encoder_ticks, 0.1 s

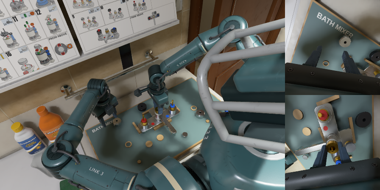R joints 118 2 -131 88 -54 57 159, 456 1 942, 0 0 -100, 100 -8 0, 30. L joints 88 40 -91 83 -91 88 -119, 531 219 941, 0 -1 -100, 29 -96 0, 56. Torso joints 396. Base. Camera -57 310 1661, 63 -29 -72, -50 -86 -9
3389,2070,559,3048,1431,2692,3858,30,3046,2501,1017,2997,1011,3046,691,56,396,0,0,2048

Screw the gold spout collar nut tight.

3390,2070,555,3048,1427,2692,3859,41,3046,2500,1017,2996,1011,3046,691,56,396,0,0,2048
